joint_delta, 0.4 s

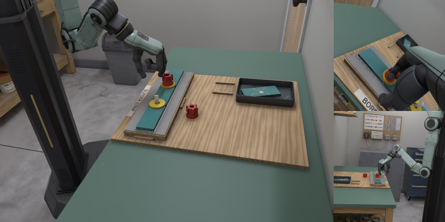R joints 59 -5 130 28 -99 -41, 359 -257 90, 0 0 -100, 99 -13 0, 24, tips 19 25 148, 20 84 149, 8 52 89, -14 49 79. Torso joints 688. Camera 328 -1161 555, 6 82 -57, 99 -13 -7

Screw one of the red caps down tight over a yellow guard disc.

R459536461504500490501t500500500i499502501m500500500r500500500
